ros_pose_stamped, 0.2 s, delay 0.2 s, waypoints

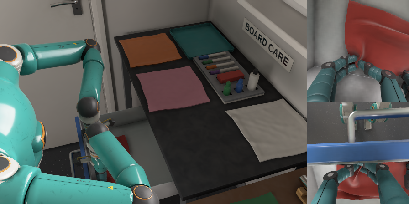R 321 -55 702, -6 1 -100, -1 100 1, 0, tips 0 -5 143, 12 -1 142, -12 9 146. L 330 80 699, 2 3 -100, 18 -98 -3, 1, tips 0 8 140, 12 -10 144, -12 -9 143. Base. Camera 323 -682 1622, 21 70 -68, 95 -30 -1
right_pose: {position: {x: 0.3206, y: -0.0549, z: 0.7017}, orientation: {x: 0.005, y: -1.000, z: -0.005, w: 0.029}}
right_gripper: {position: 0.0000}
right_thumb: {thumb_x: 0.0000, thumb_y: -0.0051, thumb_z: 0.1426}
right_index: {index_x: 0.0115, index_y: -0.0006, index_z: 0.1417}
right_middle: {middle_x: -0.0115, middle_y: 0.0095, middle_z: 0.1457}
left_pose: {position: {x: 0.3298, y: 0.0799, z: 0.6991}, orientation: {x: -0.996, y: -0.089, z: -0.012, w: 0.014}}
left_gripper: {position: 0.0005}
left_thumb: {thumb_x: 0.0000, thumb_y: 0.0080, thumb_z: 0.1404}
left_index: {index_x: 0.0115, index_y: -0.0099, index_z: 0.1435}
left_middle: {middle_x: -0.0115, middle_y: -0.0094, middle_z: 0.1431}
base: {forward: 0.0000, left: 0.0000, turn_left: 0.000}

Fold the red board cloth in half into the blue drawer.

right_pose: {position: {x: 0.3207, y: -0.0545, z: 0.7000}, orientation: {x: 0.005, y: -1.000, z: -0.004, w: 0.030}}
right_thumb: {thumb_x: 0.0000, thumb_y: 0.0103, thumb_z: 0.1339}
right_index: {index_x: 0.0115, index_y: -0.0064, index_z: 0.1387}
right_middle: {middle_x: -0.0115, middle_y: -0.0075, middle_z: 0.1383}
left_pose: {position: {x: 0.3312, y: 0.0774, z: 0.6991}, orientation: {x: -0.996, y: -0.089, z: -0.012, w: 0.017}}
left_gripper: {position: 0.0000}
left_thumb: {thumb_x: 0.0000, thumb_y: 0.0051, thumb_z: 0.1407}
left_index: {index_x: 0.0115, index_y: -0.0061, index_z: 0.1429}
left_middle: {middle_x: -0.0115, middle_y: -0.0051, middle_z: 0.1433}
base: {forward: 0.0006, left: 0.0000, turn_left: 0.000}
